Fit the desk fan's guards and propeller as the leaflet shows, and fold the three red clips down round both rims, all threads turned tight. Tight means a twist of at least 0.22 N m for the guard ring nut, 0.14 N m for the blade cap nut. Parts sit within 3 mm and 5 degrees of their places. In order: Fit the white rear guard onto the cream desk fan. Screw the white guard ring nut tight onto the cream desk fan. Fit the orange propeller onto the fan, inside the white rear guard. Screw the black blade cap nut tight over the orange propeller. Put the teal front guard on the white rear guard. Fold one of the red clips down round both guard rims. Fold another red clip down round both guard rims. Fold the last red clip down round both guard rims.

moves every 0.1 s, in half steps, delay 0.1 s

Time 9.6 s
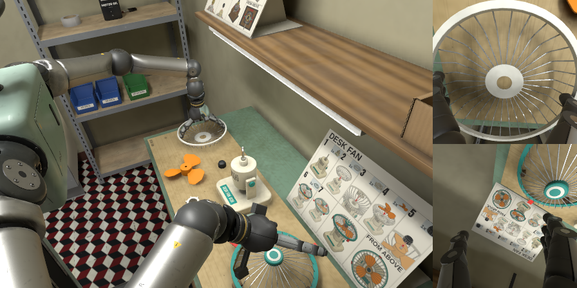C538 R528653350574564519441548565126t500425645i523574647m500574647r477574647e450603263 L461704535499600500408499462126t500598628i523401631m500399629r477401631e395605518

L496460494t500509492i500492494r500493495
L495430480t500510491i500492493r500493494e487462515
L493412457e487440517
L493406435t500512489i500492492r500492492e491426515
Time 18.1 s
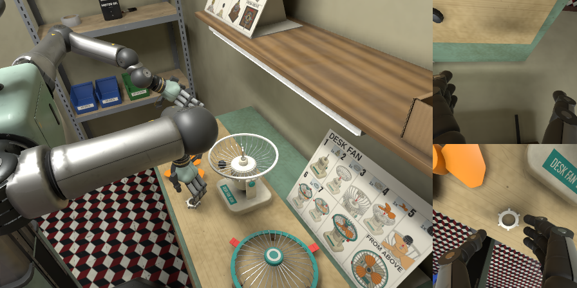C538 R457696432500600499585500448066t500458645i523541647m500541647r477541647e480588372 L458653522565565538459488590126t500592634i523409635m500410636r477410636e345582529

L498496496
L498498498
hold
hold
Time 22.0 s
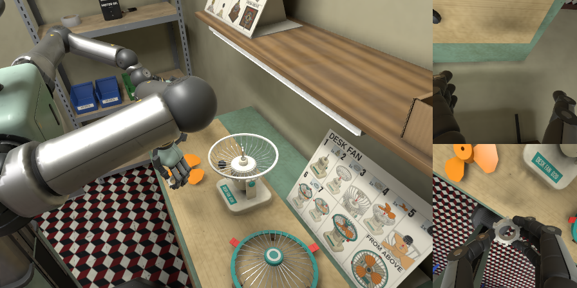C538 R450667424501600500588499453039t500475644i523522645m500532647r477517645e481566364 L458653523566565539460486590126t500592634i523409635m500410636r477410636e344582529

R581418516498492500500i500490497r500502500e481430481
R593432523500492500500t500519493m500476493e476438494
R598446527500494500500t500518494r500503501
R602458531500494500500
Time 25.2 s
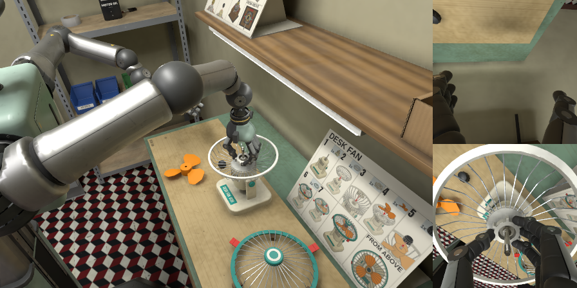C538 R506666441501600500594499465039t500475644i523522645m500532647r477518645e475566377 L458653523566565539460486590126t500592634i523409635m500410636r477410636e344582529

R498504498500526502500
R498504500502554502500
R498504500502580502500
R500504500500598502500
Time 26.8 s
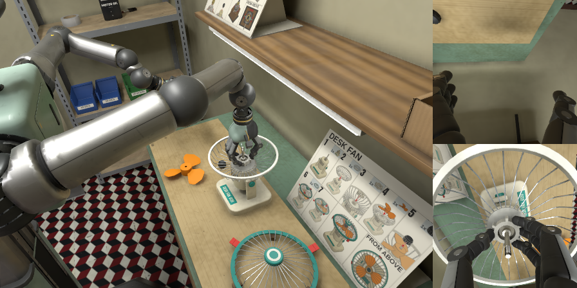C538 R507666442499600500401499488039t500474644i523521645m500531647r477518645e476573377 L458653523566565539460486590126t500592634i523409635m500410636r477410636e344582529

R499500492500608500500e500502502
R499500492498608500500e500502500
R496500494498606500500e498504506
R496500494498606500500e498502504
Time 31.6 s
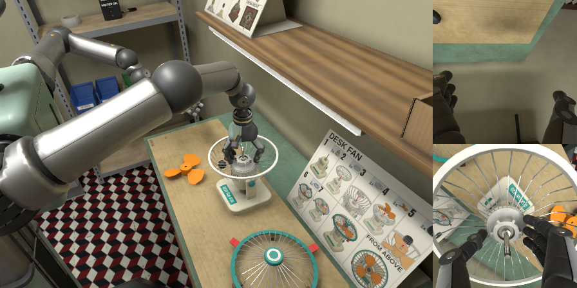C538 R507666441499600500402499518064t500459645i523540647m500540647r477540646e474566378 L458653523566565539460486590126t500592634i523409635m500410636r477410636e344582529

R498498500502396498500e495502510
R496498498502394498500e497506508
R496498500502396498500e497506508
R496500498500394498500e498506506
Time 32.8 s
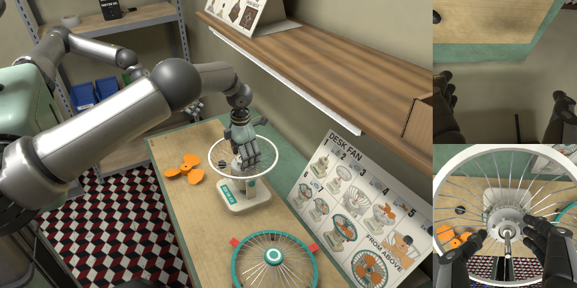C538 R506666442500600500549500413064t500459645i523540647m500540647r477540646e474564378 L458653523566565539460486590126t500592634i523409635m500410636r477410636e344582529

hold
hold
hold
Rt500503500i500497500m500496500r500496500
Rt500507500i500493500m500493500r500493500
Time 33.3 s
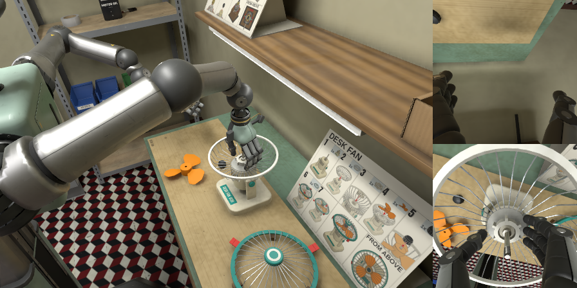C538 R506666442500600500568500427064t500459645i523540647m500540647r477540646e474565378 L458653523566565539460486590126t500592634i523409635m500410636r477410636e344582529

R498498498t500510500i500490500m500490500r500490500
Rt500511500i500489500m500489500r500489500
Rt500504499i500498500m500498500r500498500
Rt500512497i500496499m500494499r500496499
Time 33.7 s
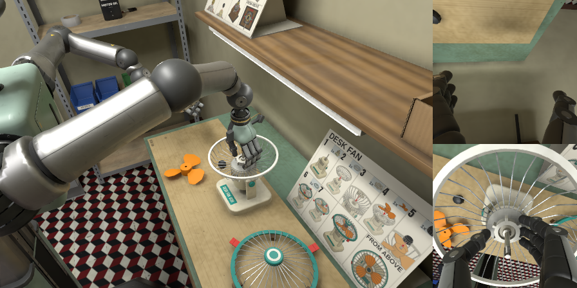C538 R506666442500600500568500427050t500465645i523533647m500534647r477533647e474565378 L458653523566565539460486590126t500592634i523409635m500410636r477410636e344582529

Rt500522492i500490497m500488497r500491497
Rt500528489i500486496m500483496r500486496
Rt500520492i500490497m500484496r500492498
Rt500521492i500490498m500476494r500493499
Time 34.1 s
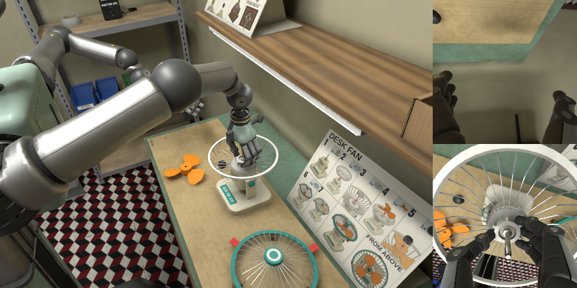C538 R506666442500600500568500427040t500475643i523526645m500533647r477525645e474565378 L458653523566565539460486590126t500592634i523409635m500410636r477410636e344582529

R500496496500514500500t500518494i500492499m500478495r500496500
R500496496500540500500t500515496i500494500m500481497r500498501
R500496498500568500500t500513497i500496500m500484498r500500501
R502498498500590500500t500511497i500498500m500486498r500502501
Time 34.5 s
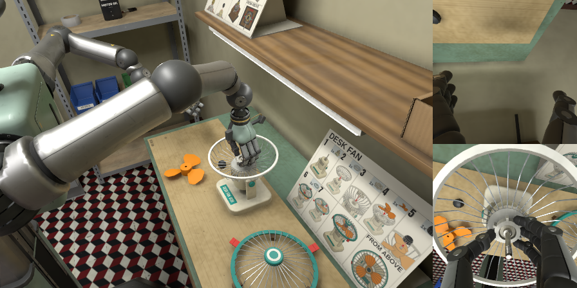C538 R506666442500600499557499418040t500475643i523523646m500533647r477521645e474566378 L458653523566565539460486590126t500592634i523409635m500410636r477410636e344582529

R502498498500600500500t500508498i500499500m500488498r500503501
R502498496500604500500t500505499i500501500m500489498r500504501
R502498496500606502500t500503499i500502500m500490498r500504501
R502498494500606502500t500502499i500503500m500491498r500504500e500518506
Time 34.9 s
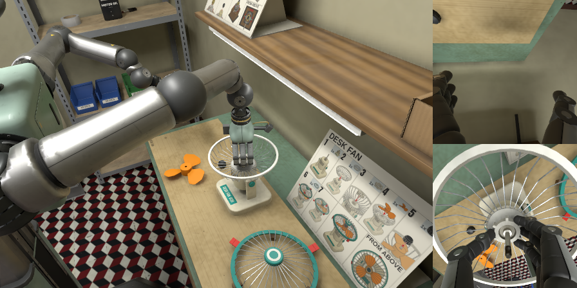C538 R506666443500600500499500400041t500475644i523524646m500533647r477522646e476572378 L458653523566565539460486590126t500592634i523409635m500410636r477410636e344582529

R502500494500604500500t500501499m500492498r500503500e498504506
R500498494498604500500m500491498e498502504
R500498494498604500500t500505499i500501501m500488498r500499500e498506506
R500498494500606502500t500510498i500499500m500487498r500497500e498500504
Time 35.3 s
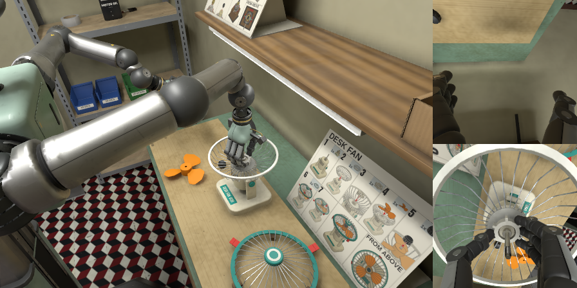C538 R507666442500600500422500438042t500473644i523525646m500533647r477526646e476574377 L458653523566565539460486590126t500592634i523409635m500410636r477410636e344582529

R501498492500606502500t500513497i500497500m500486497r500495499e498500504
R499498492500606502500t500511497r500497499e500506502
R499498492498606502500t500509498m500487498e498506506
R497498492498606502500t500507499i500499500m500488498r500501501e498502504
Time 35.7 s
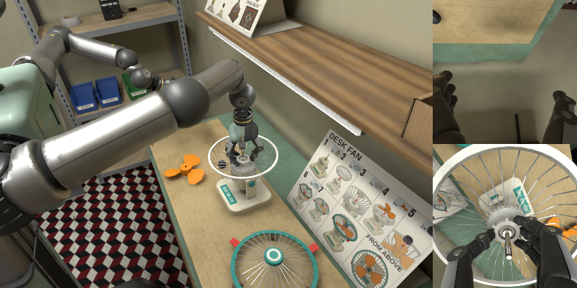C538 R508667442500600500401500512040t500474644i523525646m500533647r477523646e477574376 L458653523566565539460486590126t500592634i523409635m500410636r477410636e344582529

R496498494500604500500t500505499i500501500m500489498r500502501e498502506
R494498494500604500500t500504499m500490498r500503501e500502502
R494498494500606502500t500502499i500501500m500491498e500504502
R494500496500606502500i500502500r500503500e498500504
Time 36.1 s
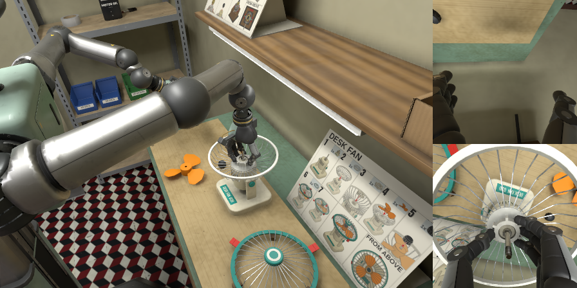C538 R508667441500600500432500573041t500474644i523525647m500533648r477523646e477573376 L458653523566565539460486590126t500592634i523409635m500410636r477410636e344582529

R494498496500606502500t500501499
R494498496500606502500t500504499m500490498r500501500e500506502
R494498496500606502500t500507499i500499500m500488498r500499500e498498504
R494498498500606500500t500510498i500498500m500486497r500497500e495494508
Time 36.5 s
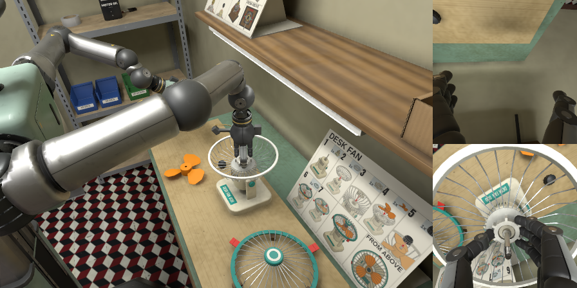C538 R507667440500600500514500599042t500473644i523525646m500532647r477525646e478574375 L458653523566565539460486590126t500592634i523409635m500410636r477410636e344582529

R494498498500606500500t500510498
R494498498500604502500t500509498m500488498e500516506
R496498500500594502500t500507498i500501500m500489498r500500499
R496498500500580500500t500505499m500490498r500502500
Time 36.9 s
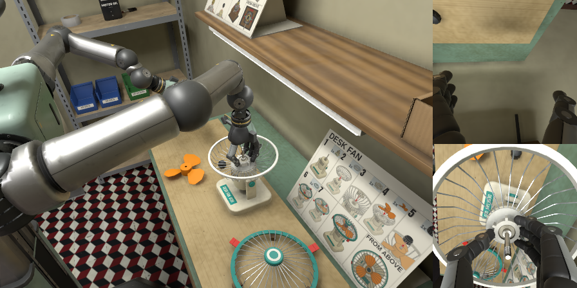C538 R506667441500600500580500560041t500474644i523525646m500532647r477523646e478575375 L458653523566565539460486590126t500592634i523409635m500410636r477410636e344582529

R496498498500554500500t500503499i500502500m500491498r500503500
R498498498500524500500
hold
Rt500505499m500489498r500500501
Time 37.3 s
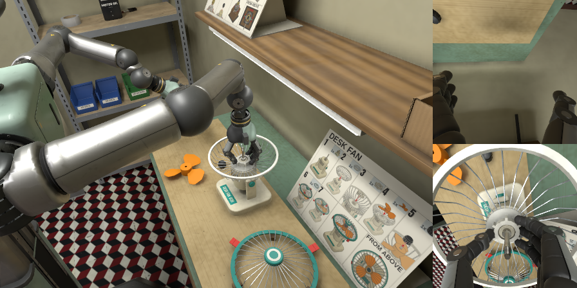C538 R506667441500600500598500522041t500473645i523525646m500532647r477525646e478577375 L458653523566565539460486590126t500592634i523409635m500410636r477410636e344582529

Rt500507498i500500501m500488497r500499500
Rt500504499i500500501m500494499
Rt500499500i500500499m500501500r500501500
Ri500501499
Rt500499500i500502500m500501500r500502500
Rt500499500r500502500
Rt500498500i500503500m500501500r500503500
Rt500494500i500507500m500505500r500508500
Rt500491500i500513500m500508499r500513500
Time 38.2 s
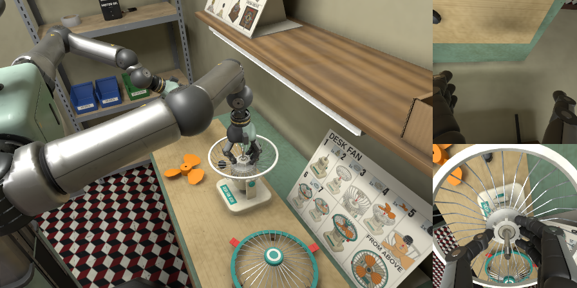C538 R506667441500600500597500522046t500471645i523527646m500534647r477526646e478577375 L458653523566565539460486590126t500592634i523409635m500410636r477410636e344582529

Rt500489500i500517500m500509499r500518500
Rt500491500i500511500m500505499r500512500
Ri500504500m500501500r500504500
Ri500499500m500499500
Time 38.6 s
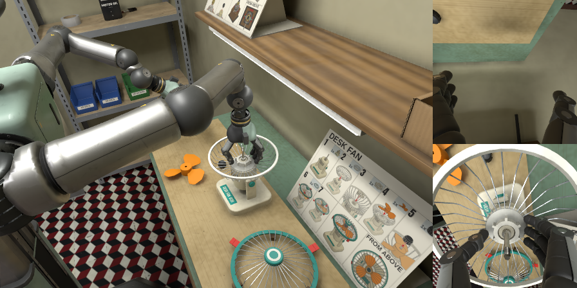C538 R506667441500600500597500522063t500461645i523541646m500542647r477541646e478577375 L458653523566565539460486590126t500592634i523409635m500410636r477410636e344582529

R498498496500486500500m500498500r500498500
R498498496500462500500m500498500
R498498496500434500500
R498498494502410498500e493478508
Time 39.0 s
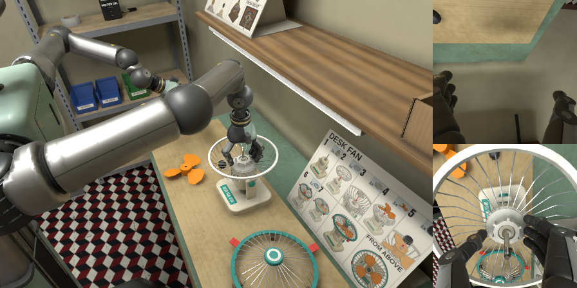C538 R506667441500600500594500535065t500459645i523541646m500541646r477541646e478577375 L458653523566565539460486590126t500592634i523409635m500410636r477410636e344582529

R500498494502400498500
R502498494502396500500
R502498496500394500500
R502498496500396498500e487474513
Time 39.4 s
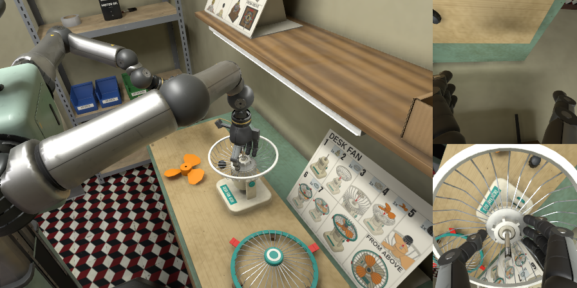C538 R507667440500600500538500593064t500459645i523541646m500541647r477540646e477572375 L458653523566565539460486590126t500592634i523409635m500410636r477410636e344582529

R500500498502396498500
R500498496502394500500
R500498498502394500500e493498512
R502498500502396498500e495504510
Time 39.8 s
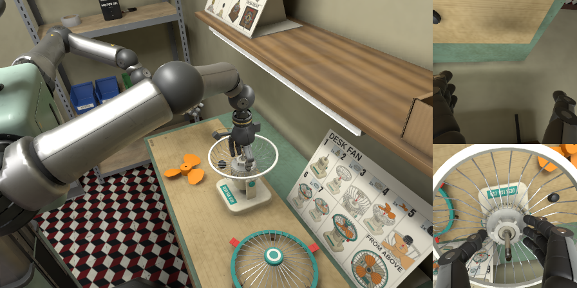C538 R507667440500600500460500592064t500459645i523541646m500541647r477540646e475566377 L458653523566565539460486590126t500592634i523409635m500410636r477410636e344582529

R500500500502396498500e497508508
R498498500500394498500e495506512
R498498500500394498500e495506512
R498498500500394500500e495508510
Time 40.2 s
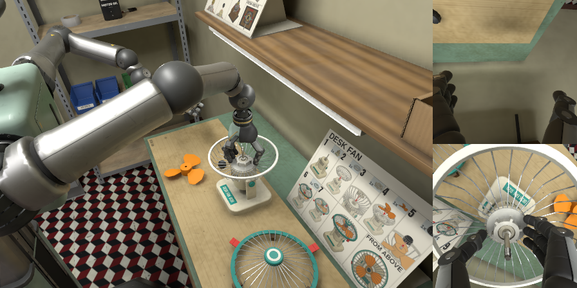C538 R508667441500600500411500546064t500459645i523541646m500541647r477540646e474566378 L458653523566565539460486590126t500592634i523409635m500410636r477410636e344582529

R498500500502396500500e497508508
R498500500502396498500e497506508
R498498498502394498500e495502510
R496498498502394498500e497506508
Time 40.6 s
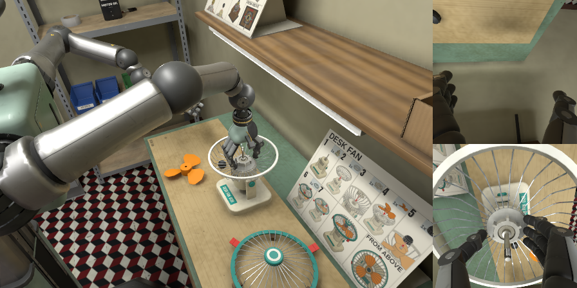C538 R507667442500600500409500460064t500459645i523541646m500541647r477540646e474567378 L458653523566565539460486590126t500592634i523409635m500410636r477410636e344582529

R496498500502394498500e498504506
R494498500500394498500e498506506
R494496498500396498500e498504506
R494498496500396500500
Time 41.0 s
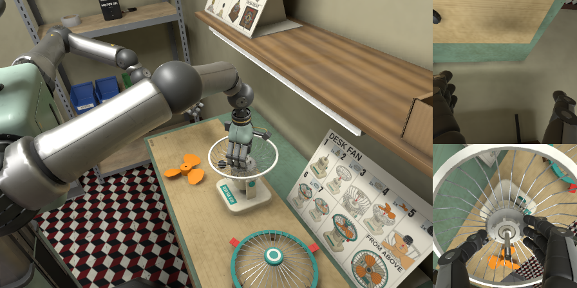C538 R507667442500600500465500406064t500459645i523541646m500541647r477540646e474567379 L458653523566565539460486590126t500592634i523409635m500410636r477410636e344582529

R496498496502394500500e495498508
R494498496502396500500e500504502
R496498494502406498500e500502502
R496498496502420498500e500504502
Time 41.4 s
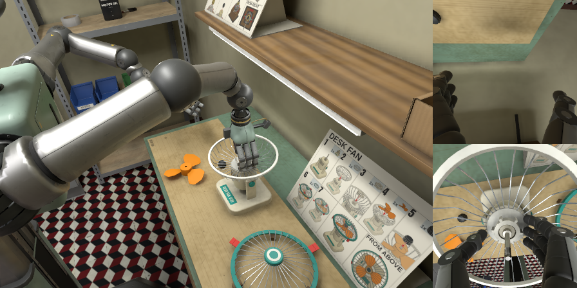C538 R506667442500600500541500409064t500459645i523541646m500541647r477540646e474566379 L458653523566565539460486590126t500592634i523409635m500410636r477410636e344582529

R496498496500448500500
R496498496500476500500
hold
hold
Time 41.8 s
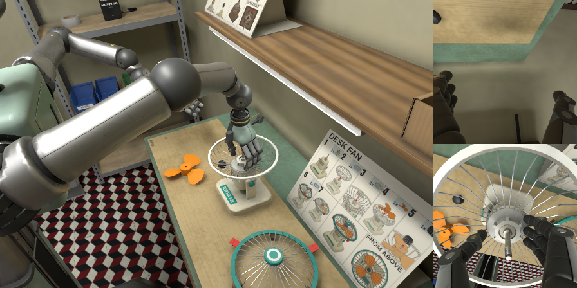C538 R506667442500600500568500427064t500459645i523541646m500541647r477540646e473565378 L458653523566565539460486590126t500592634i523409635m500410636r477410636e344582529

hold
hold
hold
R498500496
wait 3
Rt500504500i500496500m500496500r500496500
Rt500507500i500493500m500493500r500493500
Rt500510500i500490500m500490500r500490500
